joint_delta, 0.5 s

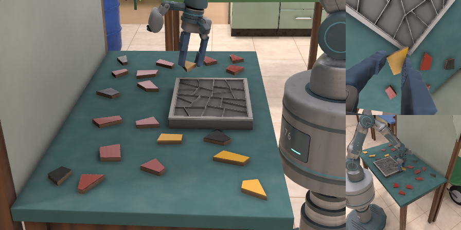R joints 47 19 123 16 30 32, 375 -321 79, 20 -1 -98, 98 -6 20, 41. Torso joints 140. Base. Camera 870 1006 604, -29 -85 -45, -94 33 -2

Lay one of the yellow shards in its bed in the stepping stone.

R458503518550547135496 B500500500
